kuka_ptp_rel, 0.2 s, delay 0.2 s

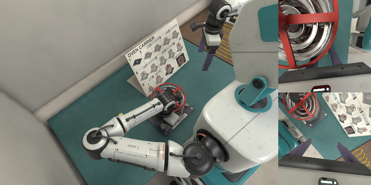R joints 123 43 -95 114 -61 96 19, 365 -164 263, 0 0 -100, 78 -62 0, 116. L joints 90 47 -101 140 82 -83 15, 277 155 49, 0 0 -100, -98 -20 0, 41. Torso joints 385. Base. Camera 31 403 895, 49 -27 -83, -58 -81 -8

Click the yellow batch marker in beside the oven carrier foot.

R: PTP_REL {A1 0.02, A2 -0.07, A3 0.01, A4 -0.02, A5 0.02, A6 0.00, A7 0.05}
L: PTP_REL {A1 2.79, A2 2.28, A3 2.87, A4 0.76, A5 4.96, A6 -1.80, A7 -0.93}
